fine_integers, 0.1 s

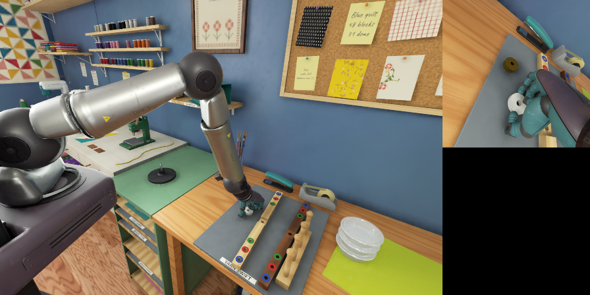R 456 -397 764, 0 0 -100, 86 -51 0, 21, tips 16 21 106, 17 71 107, 6 43 74, -10 40 66, -22 39 59. Base. Camera -187 -437 1328, 89 22 -40, 25 -97 2
45593,-39657,76357,27239,15617,9,2104,1634,2079,10633,1686,7060,10711,602,4307,7357,-999,4026,6570,-2154,3903,5929,0,0,0

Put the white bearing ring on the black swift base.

45518,-39614,76249,27257,15629,-17,475,1734,2508,10457,1781,6668,10542,602,4305,7075,-1000,4025,6316,-2047,3902,5678,-5,2,0
